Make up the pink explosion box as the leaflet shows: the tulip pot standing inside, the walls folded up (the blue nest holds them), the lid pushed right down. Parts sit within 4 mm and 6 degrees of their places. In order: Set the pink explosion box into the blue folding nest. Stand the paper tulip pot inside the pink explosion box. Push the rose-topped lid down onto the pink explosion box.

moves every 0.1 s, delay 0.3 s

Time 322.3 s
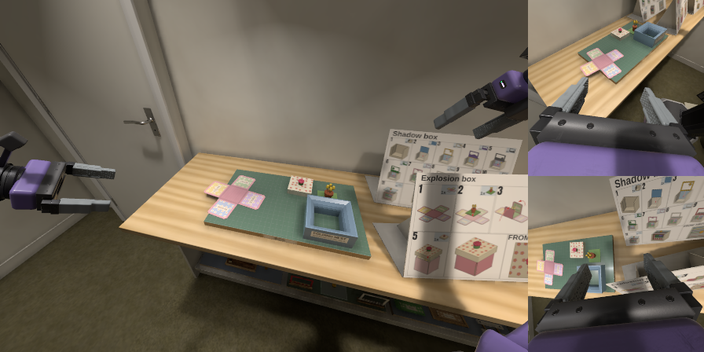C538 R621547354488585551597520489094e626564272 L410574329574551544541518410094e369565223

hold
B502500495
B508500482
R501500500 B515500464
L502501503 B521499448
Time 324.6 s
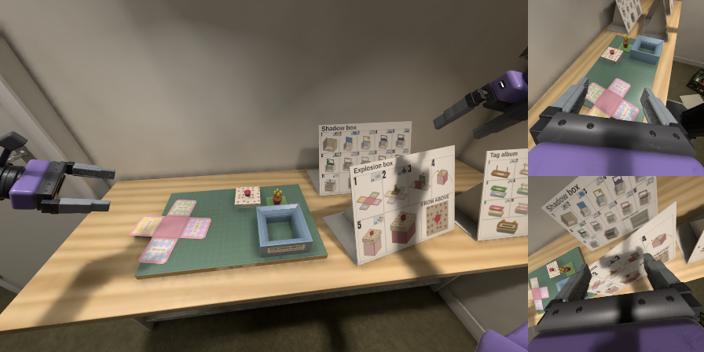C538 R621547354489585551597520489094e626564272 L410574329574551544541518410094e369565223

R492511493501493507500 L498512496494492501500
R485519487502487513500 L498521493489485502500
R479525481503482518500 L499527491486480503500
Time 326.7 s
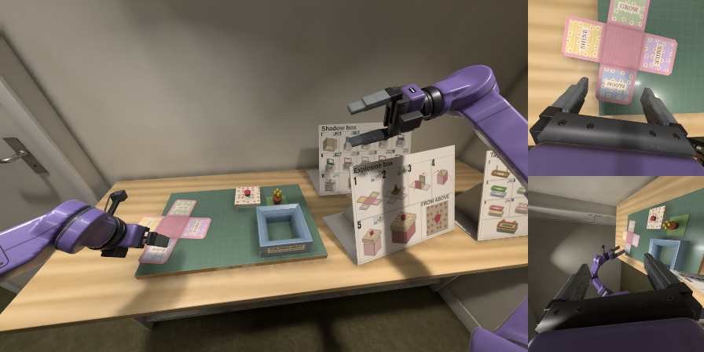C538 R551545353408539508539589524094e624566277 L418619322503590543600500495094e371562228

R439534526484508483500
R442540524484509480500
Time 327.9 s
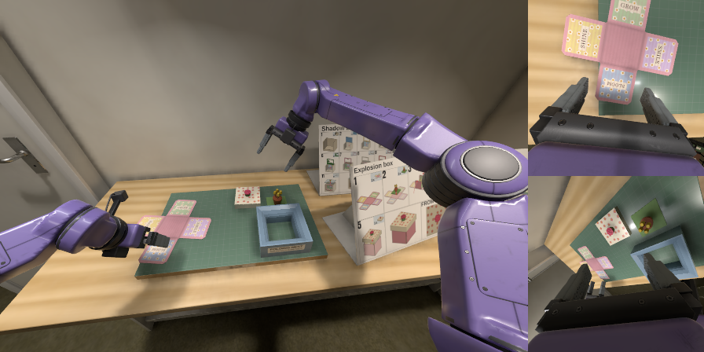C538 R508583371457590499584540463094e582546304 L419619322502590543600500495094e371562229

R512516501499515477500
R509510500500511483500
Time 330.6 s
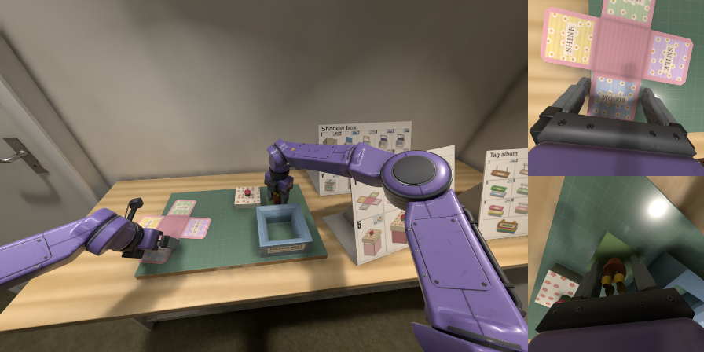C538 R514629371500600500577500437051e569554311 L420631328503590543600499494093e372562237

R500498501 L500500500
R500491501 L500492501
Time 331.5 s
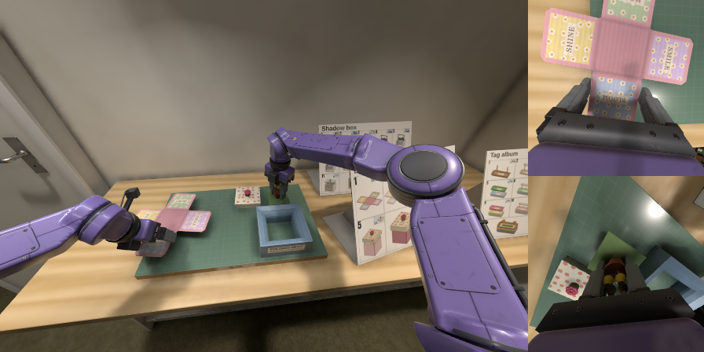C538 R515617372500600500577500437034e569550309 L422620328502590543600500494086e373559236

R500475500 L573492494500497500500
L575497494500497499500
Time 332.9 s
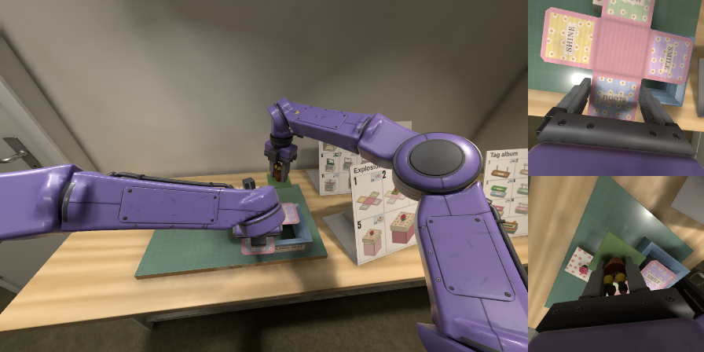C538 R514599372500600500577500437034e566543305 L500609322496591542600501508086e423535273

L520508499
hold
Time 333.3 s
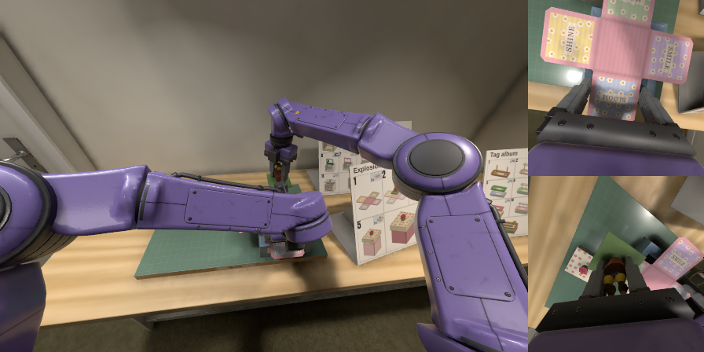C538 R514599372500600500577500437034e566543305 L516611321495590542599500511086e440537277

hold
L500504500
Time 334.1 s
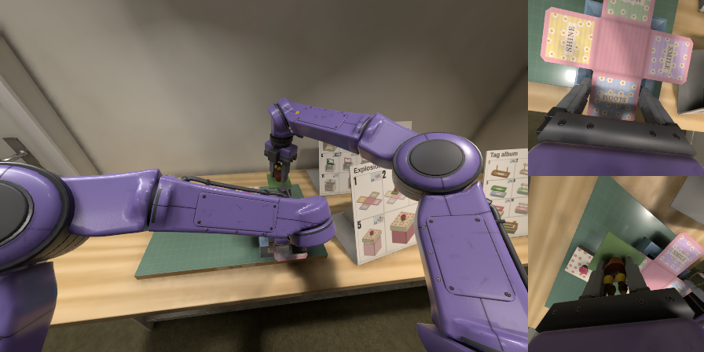C538 R514599372500600500577500437034e566543305 L518614321496590543599500511086e443538278

hold
hold
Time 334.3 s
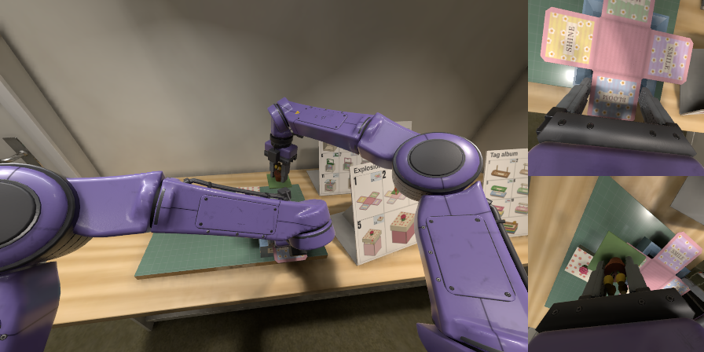C538 R514599372500600500577500437034e566543305 L518615321496590543599500510086e443539278

L500499500500500500510
L500498500
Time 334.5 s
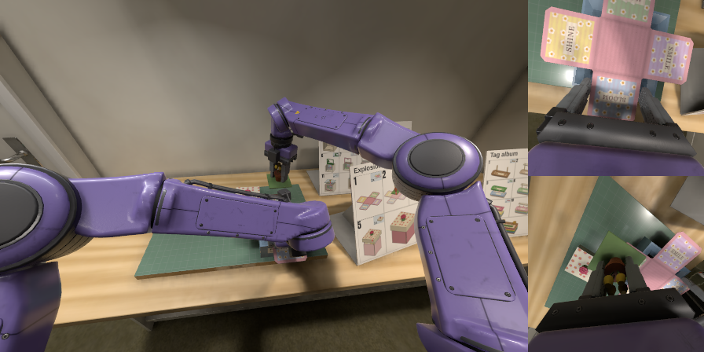C538 R514599372500600500577500437034e566543305 L518616321496590543599500510086e443539278

hold
R500500498 L500496500
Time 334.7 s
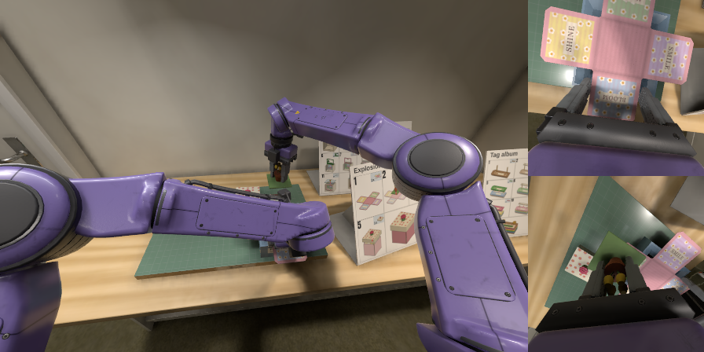C538 R514599372500600500577500437034e566543305 L518616321496590543599500510086e443539278

R500501492 L500490497
R501503483 L499481493500501500500
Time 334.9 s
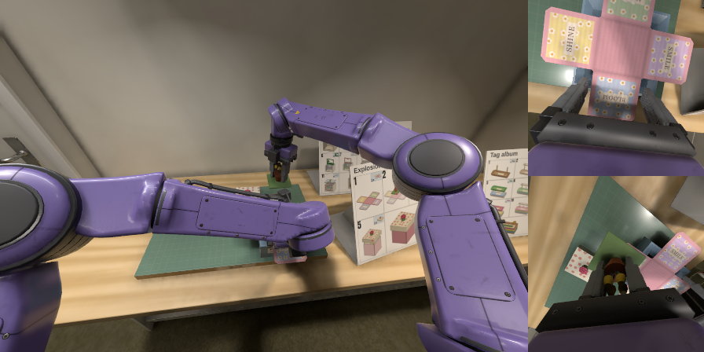C538 R514599372500600500577500437034e566543305 L518616321496590543599500510094e443539278

R501506469 L490471488499504500500
R502508456 L478465483498507501500
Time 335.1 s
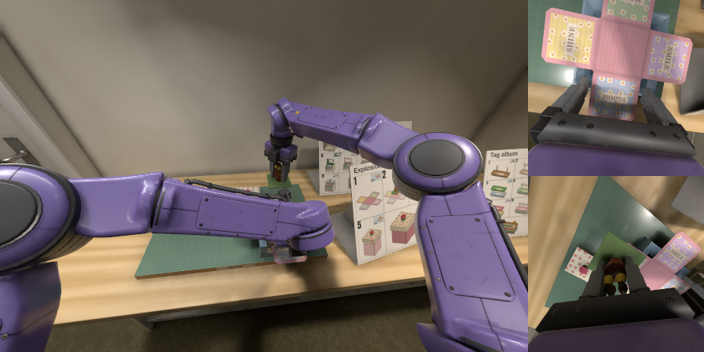C538 R514599372500600500577500437034e566543305 L518616321496590543599500510094e443539278

R502510446500499500500 L460468481497512501500
R502512440 L446475480496516501500
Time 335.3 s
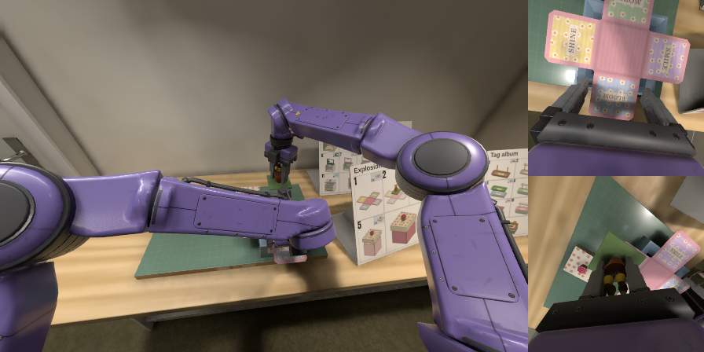C538 R514600370500600500577500437034e568542305 L518613320496590543599500510094e442538277

R502512439 L437482481496519501500e424497474
R501512444 L434485481495521500500e422503469
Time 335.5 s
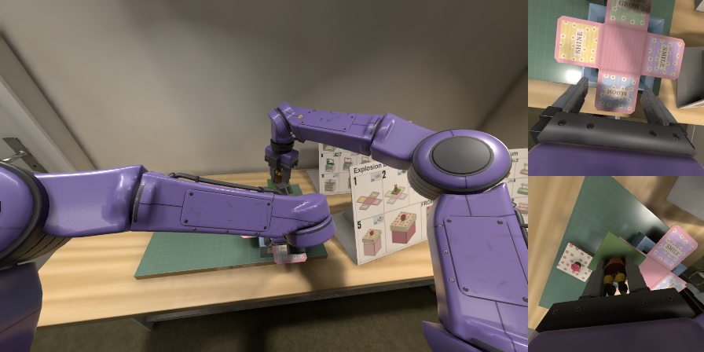C538 R515601364500600500577500437034e572540303 L515608318497591542600500507094e438535275

R501513457 L436487481495520501500e425509466
R501514471 L440488482495519501500e433513465
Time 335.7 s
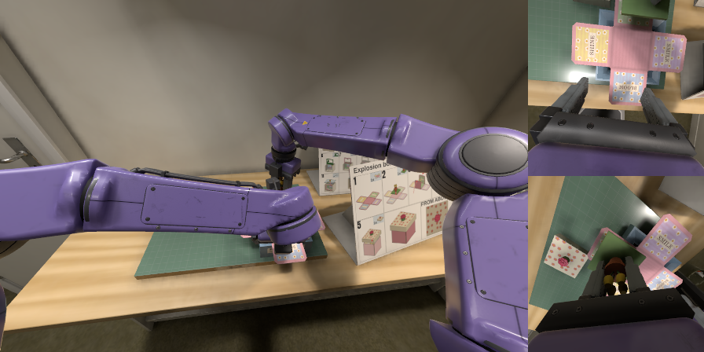C538 R515603355500600500578500437034e578539300 L508603315500591541600501499094e428533273

R501512485 L451491486496515501500
L463494490497512501500
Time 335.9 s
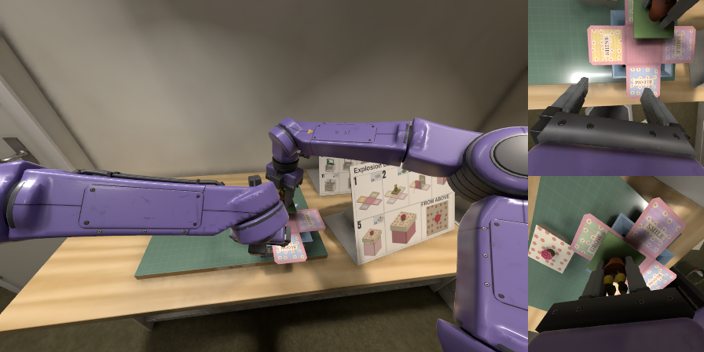C538 R516605345500600501578500437034e583538297 L498601312504592539599500488094e416533268

L477497493
hold
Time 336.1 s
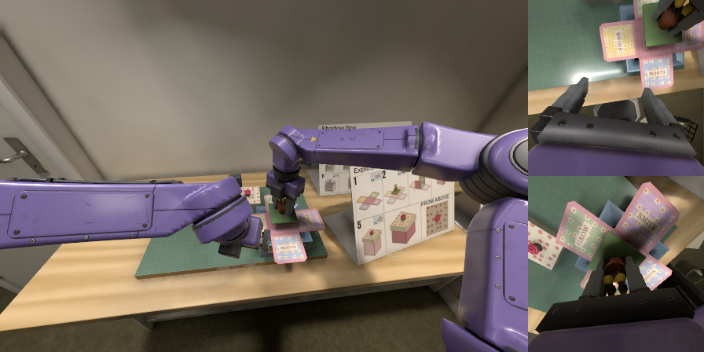C538 R516607340500600501578500437034e586538296 L488599309508593536597500477094e405535263

hold
hold
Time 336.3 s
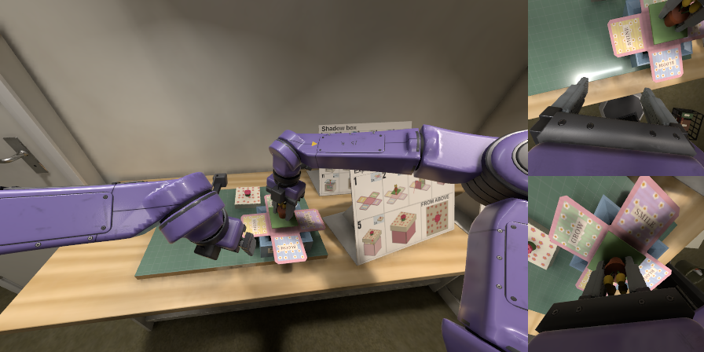C538 R516608338500600500578500437034e587538296 L481597307511594533595500470094e398537258

hold
R500508500 L500500510
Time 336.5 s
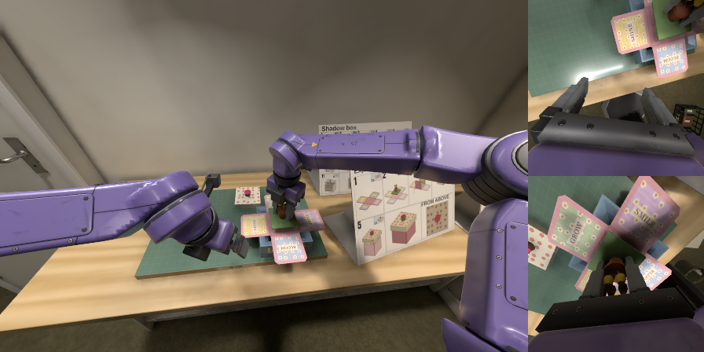C538 R516609338500600500578500437034e587538296 L478597306511594533595500468094e395538256

R499517499 L501499521501499500500
R499523499 L503499538502498499500
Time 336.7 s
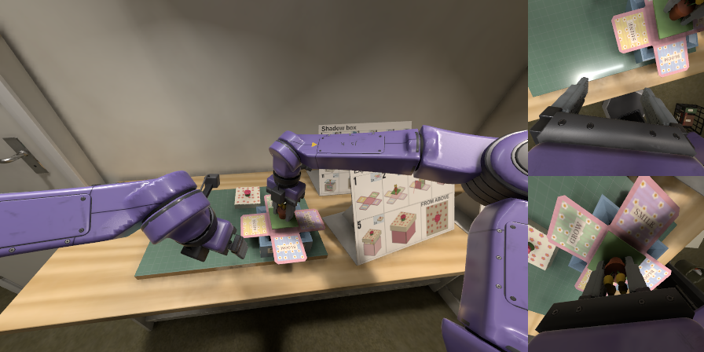C538 R516609338500600500578500437034e587538296 L478597306511594532594500467094e394538256

R499525500 L505499552503498499500
R500524500 L505500563504497499500
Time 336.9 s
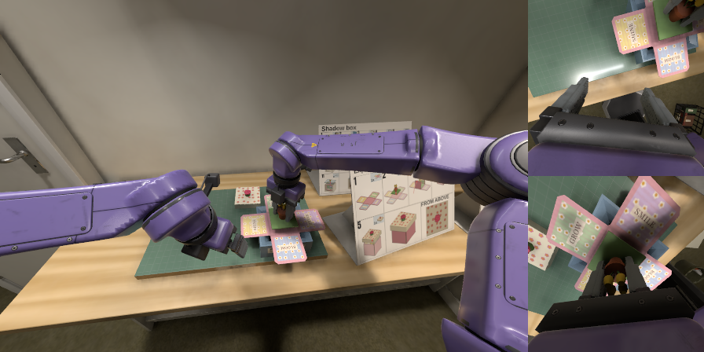C538 R516610338500600500578500437034e587538296 L478597307511594532595500467094e395538257

R500524500 L505500569505497499500
R500525500 L505499573505497498500
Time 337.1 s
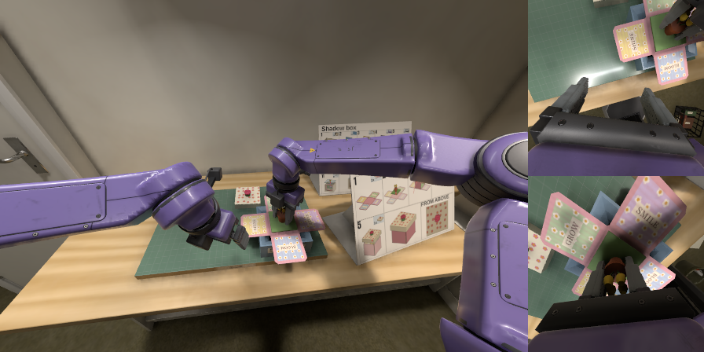C538 R516614338500600500578500437034e586539297 L478597313511594533595500468094e396538258

R500526500 L505499575505497498500
R500526501 L505499576505496498500
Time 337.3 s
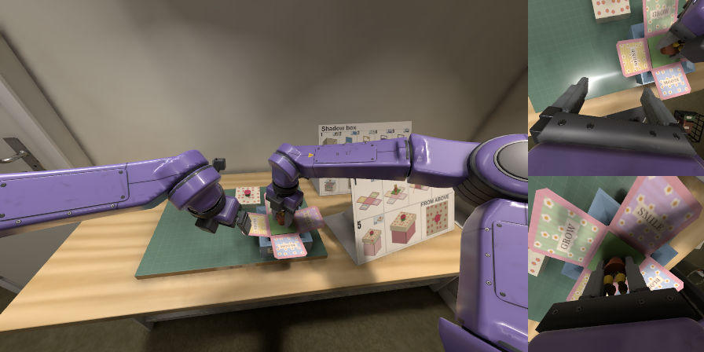C538 R515617338500600500578500437034e586541299 L479597323511593535595500470094e399539262

R501527500 L505499576505496499500
R501525500 L505500573505496499500
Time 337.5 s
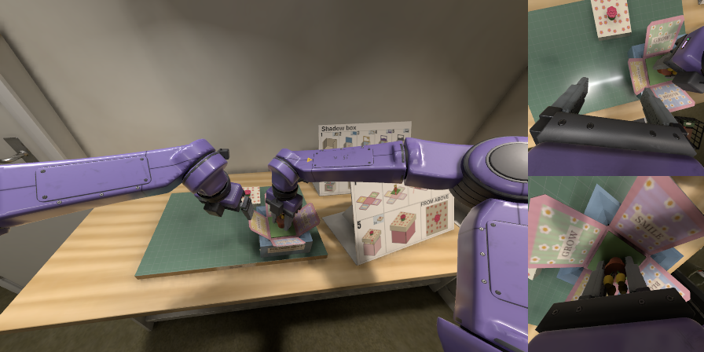C538 R515620338500600500578500437035e586542300 L480597335511592537596500471094e403540267

R501519500 L505500568505497499500
R500509500 L504499554505498499500
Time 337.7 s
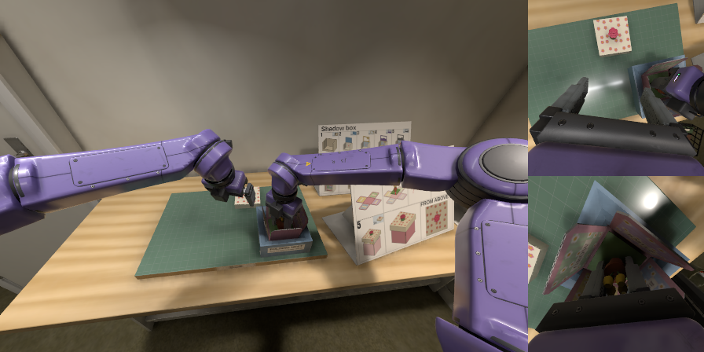C538 R515624339500600500578500437035e586543301 L481596347511591540596500473094e408542272

R500501499 L503498540504498499500
L502498524
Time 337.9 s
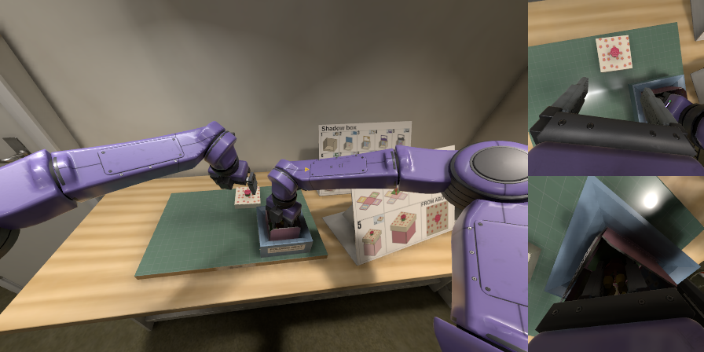C538 R516628338500600500578499437035e586545301 L482596358511590542597500475094e414544276

L501499513
hold
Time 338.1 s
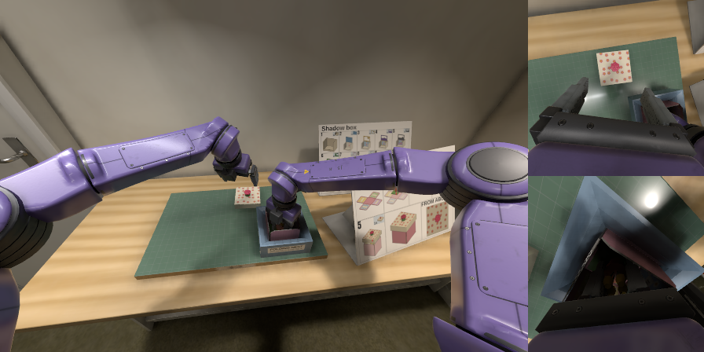C538 R516629338500600500578500437035e585545302 L482596367510589544597500476094e419547280

hold
L500500500
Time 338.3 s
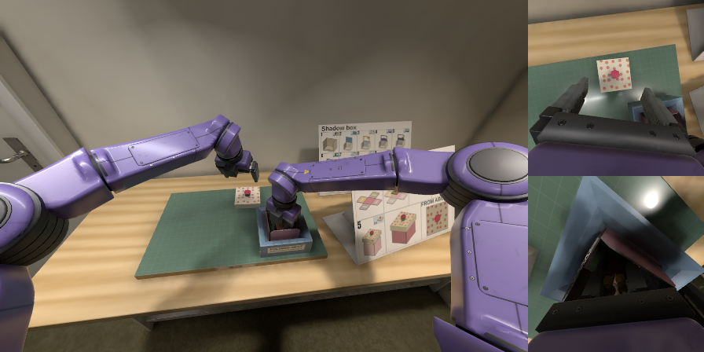C538 R516629338500600500578500437035e586545302 L483596370510589545597500477094e422548282

hold
R500500501500501500513 L500502500500500500460
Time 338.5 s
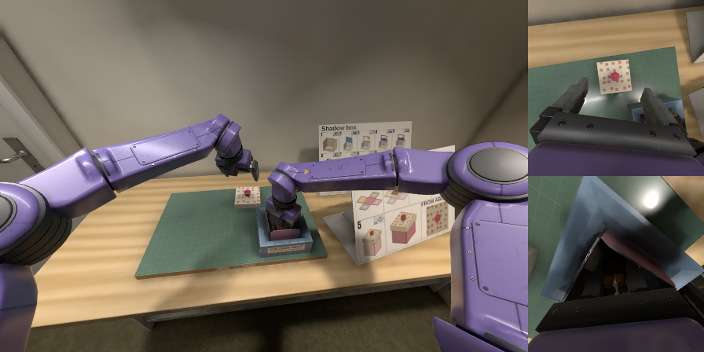C538 R516629338500600500578500437035e586545302 L483596371510589545597500477094e423549282

R500499500 L500508502500500500460
L501517504500500500461
R500498500500500500500 L502530508
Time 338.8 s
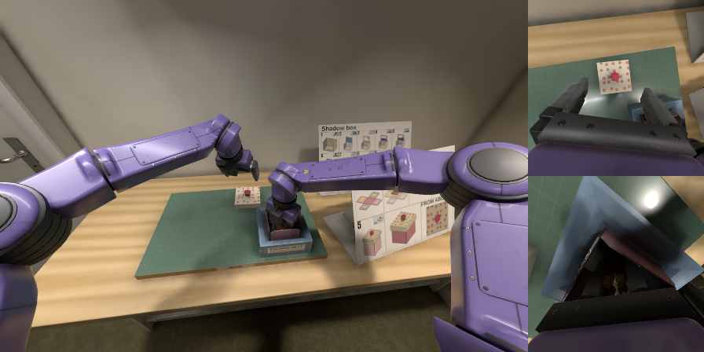C538 R516629338500600500578500437035e586545302 L483596371510589545597500477094e423549282

R500497500 L503542512
R500491500 L503550515
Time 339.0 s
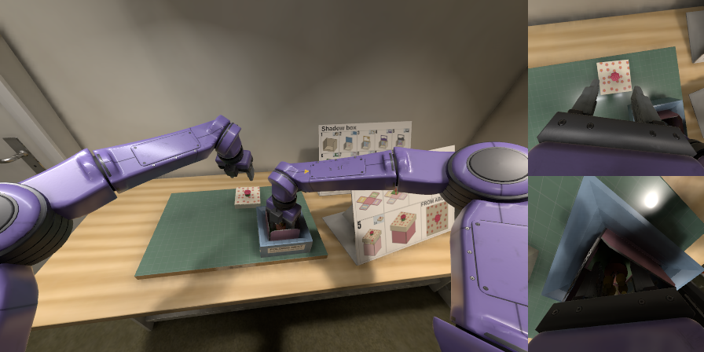C538 R516629338500600500577500437048e586545302 L483597372510589545597500477051e423549282

R500483500 L503553516
R500469500 L503547515
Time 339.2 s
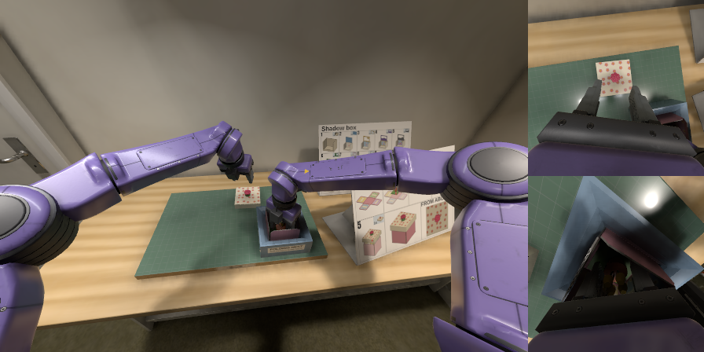C538 R516629338500600500577500437048e586545302 L483602373510589545597500477050e423551283

R500458500 L504537514
R500451500 L503527511
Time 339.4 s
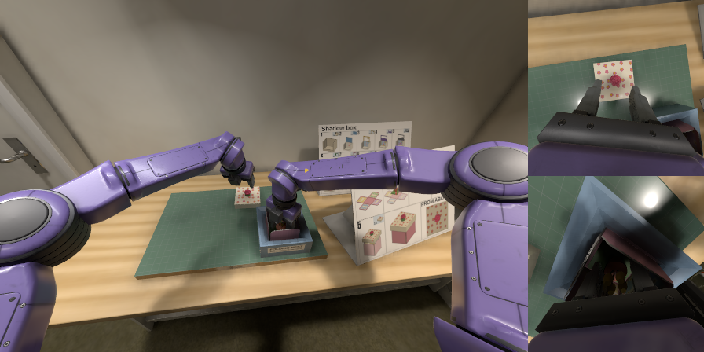C538 R516627338500600500577500437048e586545302 L484610375510589545597500477050e424554285

R500450499 L503520509
R499457500 L501512506
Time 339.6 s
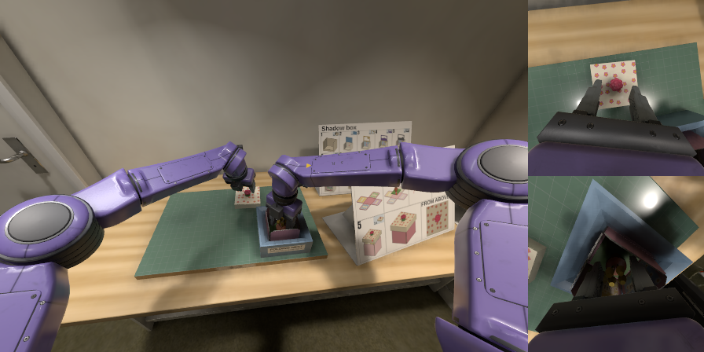C538 R516622338500600500577500437048e586544300 L484618378510589545597500477050e426559287

R499467500 L501506503
R500480500
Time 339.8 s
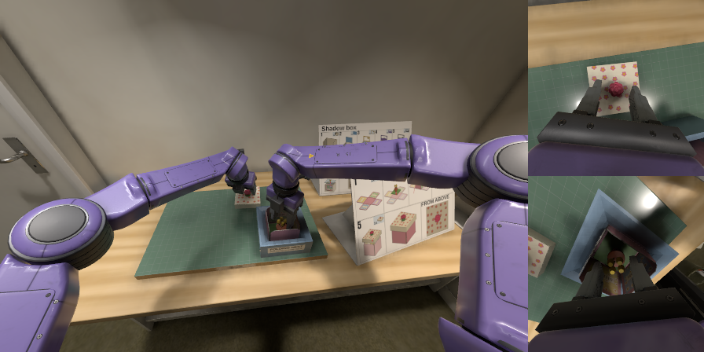C538 R516614338500600500577500437048e587541298 L485622380510589545597500477050e427562289

R500490500 L500501500
hold
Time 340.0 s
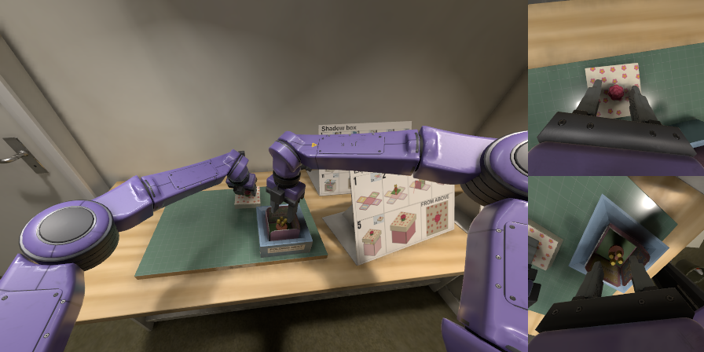C538 R516608338500600500577500437048e587538296 L485624381510589545597500477050e429564290

hold
hold
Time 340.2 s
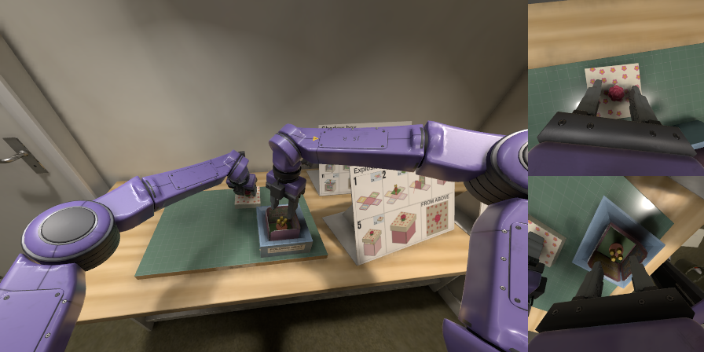C538 R516604338500600500577500437048e587537295 L485624381510589545597500477050e429564290

R500500500500500500540 L500500500500500500471
R500500500500500500540
R500500500500500500540
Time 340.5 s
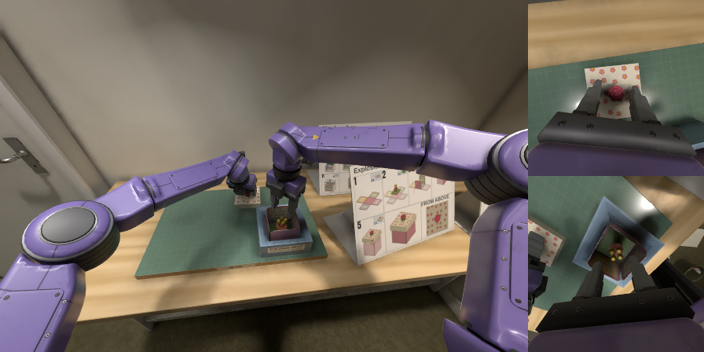C538 R516604338500600500577500437048e586537295 L485624381510589545597500477050e429564290

R500500500500500500514
hold
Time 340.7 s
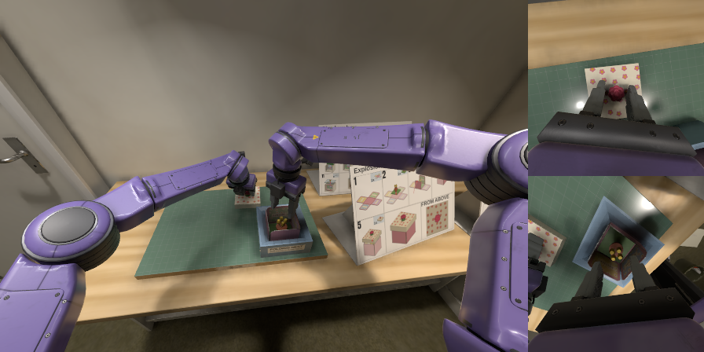C538 R516604338500600500577500437065e586537295 L485624381511589545597500477027e429564290

hold
R504499498501499500500e503496495 L500495500
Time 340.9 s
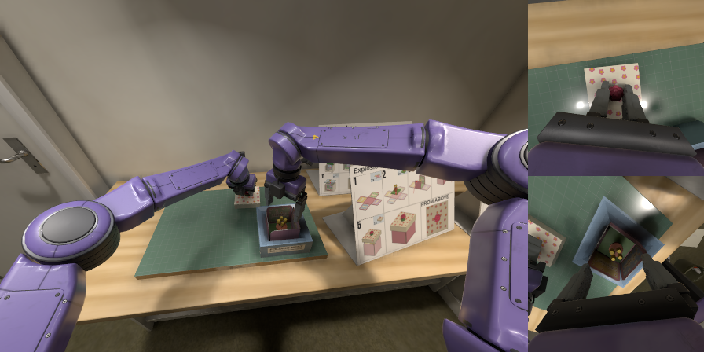C538 R516604338500600500577500437094e586537295 L485624381510589545597500477026e429564290

R512498494502497499500 L500487500
R525496488505493498500 L500473499
R539494481507490496500 L501458497
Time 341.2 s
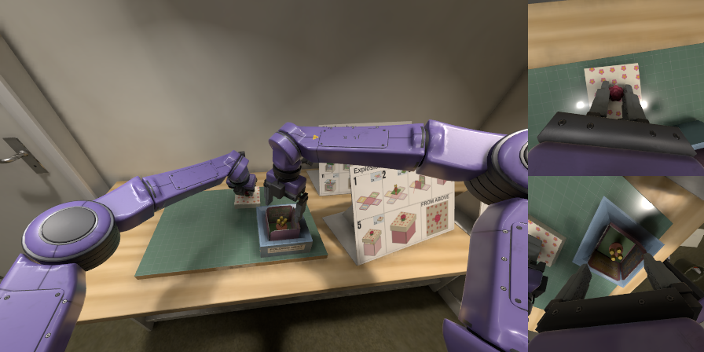C538 R516604338500600500577500437094e586537295 L485624381510589545597500477026e429564290

R551492475510487495500 L506448492
R559491471511485494500e557512459 L513443483
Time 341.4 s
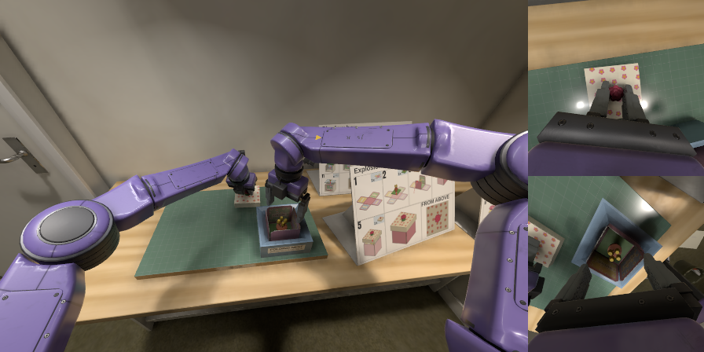C538 R518604337501600501579500438094e587536294 L485622381510589545597500477026e429564289

R563491469512483493500e565529458 L522449472500499500500
R564490469512482493500e568549461 L530460460
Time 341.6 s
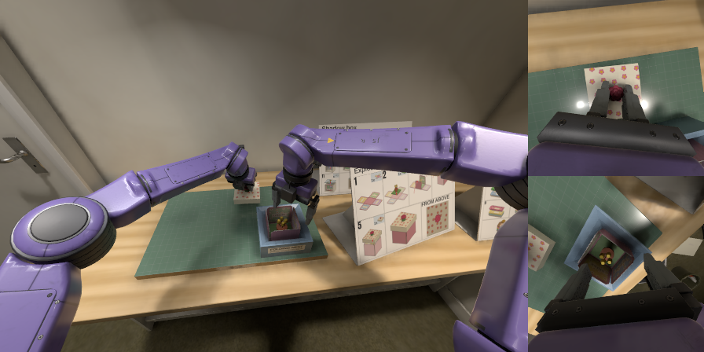C538 R524603334502600505582501443094e592535290 L485616380511589545597500477026e429561289

R563491469512483493500e565565463 L536475452500498500500
R560491471512484493500e557578466 L540487446
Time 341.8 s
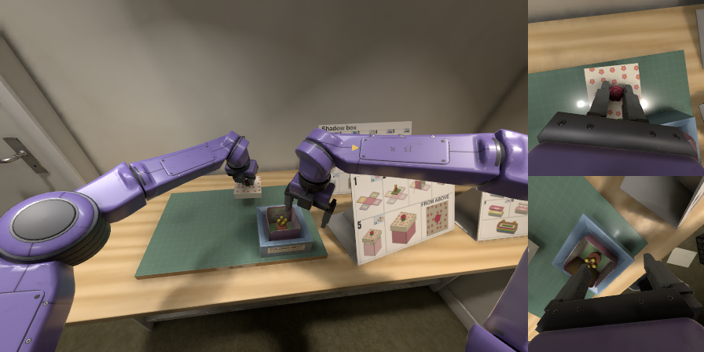C538 R533601330504599512587502450094e601536284 L487607378511588546597500477026e429557287

R552492474510486494500e543578471 L541495444499498500500
R541494480508490495500e527567479 L542499443499498500500
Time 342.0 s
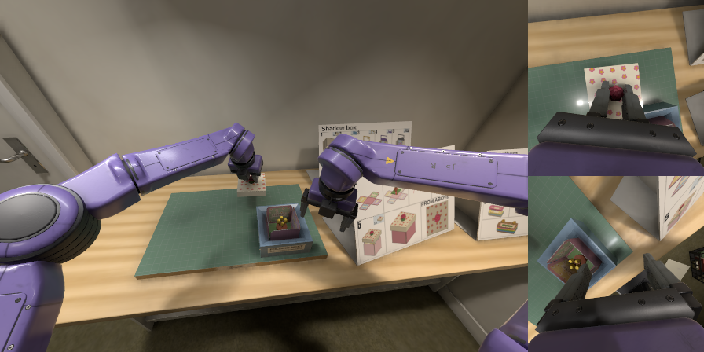C538 R544600325506598519591503459094e612543278 L492600372510588546598500478026e429552285

R527496486505493496500 L541500445499498500500
R515498492 L538501447499498500500
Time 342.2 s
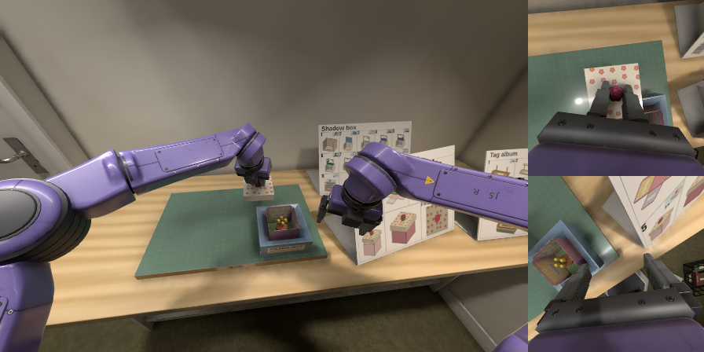C538 R553598321507596527595502468094e622554272 L498598363510588546598500479026e429548283

L531504456500498500500
L522510469e512492496
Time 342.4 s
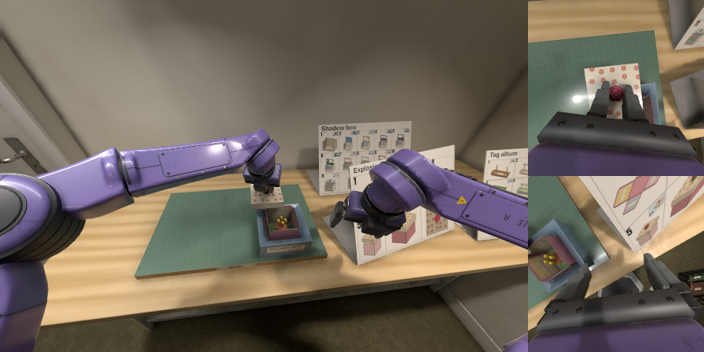C538 R559597318507595532596502474094e628567268 L505598354509588546598500480026e430545282

L513511482
L506509491
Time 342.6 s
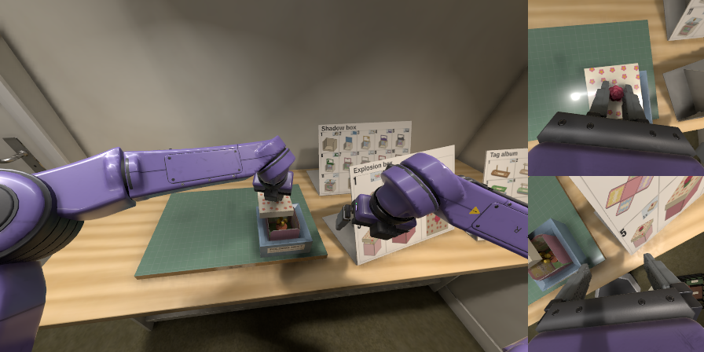C538 R562597316507594533597501476094e629573266 L511598346509588546598500481026e432542280

hold
hold
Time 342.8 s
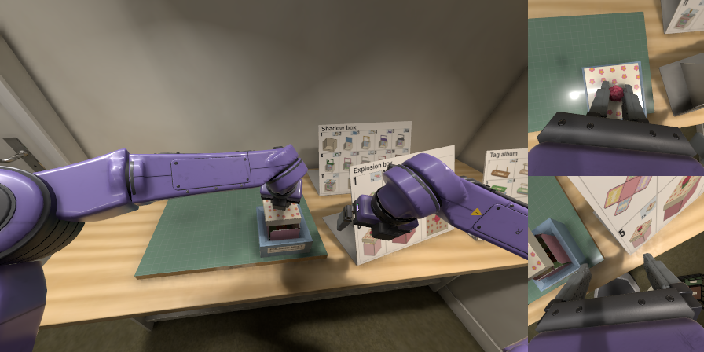C538 R562597316508594533597500476094e630573266 L515599341508588546598500482026e435541280

R500500500 L500500500
hold
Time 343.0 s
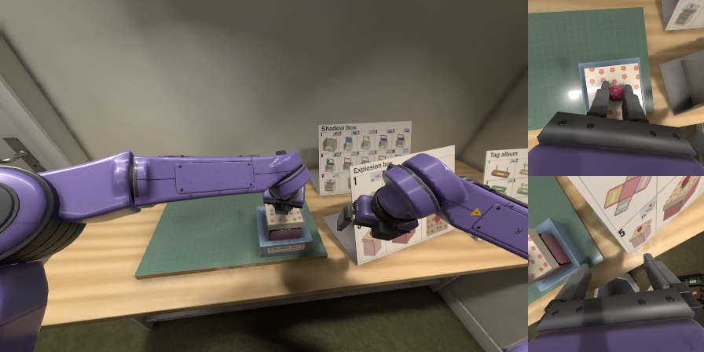C538 R562597316508594533597500476094e630573266 L516601340508588546598500482026e436540279

hold
L500501500
L500502500
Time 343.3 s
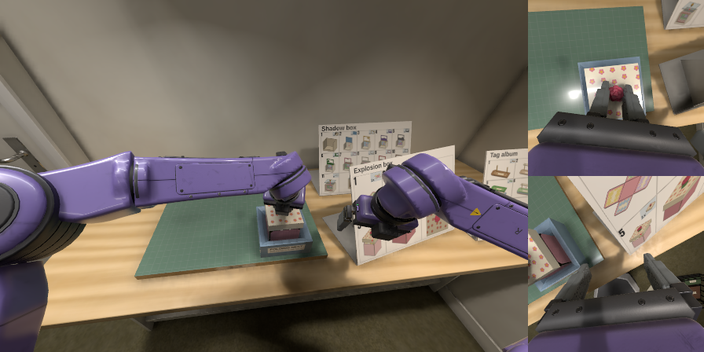C538 R562597316508594533597500476094e630573266 L516601340508588546598500482026e436540279

L500504500
L500506500
L500507500
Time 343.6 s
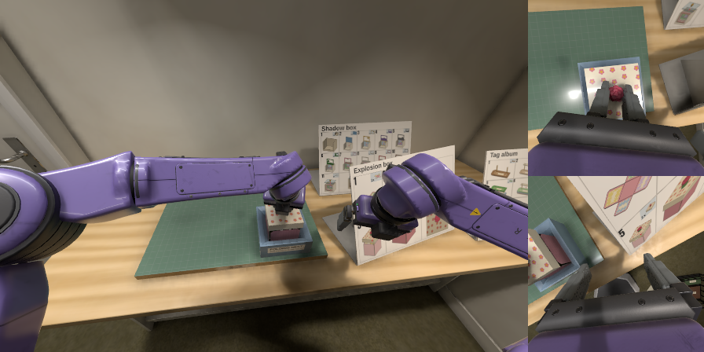C538 R562597316508594533597500476094e630573266 L516601340508588546598500482026e436540279

L500508500
L500508500
